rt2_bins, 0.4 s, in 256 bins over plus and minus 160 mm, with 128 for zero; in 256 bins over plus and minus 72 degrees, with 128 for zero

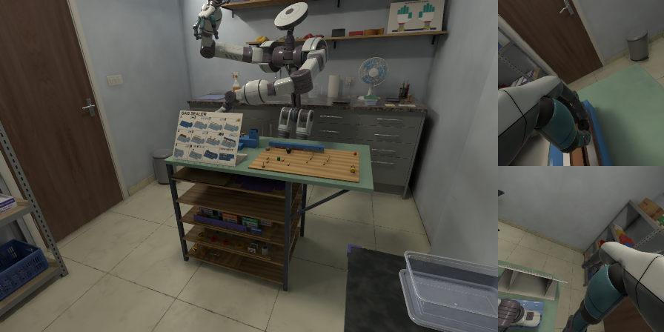R 650 -221 1494, 0 0 -100, 100 0 0, 119, tips 21 -14 152, 30 130 154, 6 130 155. L 647 -190 917, -1 1 -100, -46 89 1, 25, tips 22 -35 153, 34 -80 155, 9 -81 154. Base. Camera 1834 1043 1395, -70 -58 -41, -63 78 -4

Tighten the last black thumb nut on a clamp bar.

0 128 128 128 128 128 128 0 128 128 128 128 128 128 128 128 128 128 128 128 128 127 186 202 128 128 128 128 128 128 128 128 128 128 128 128
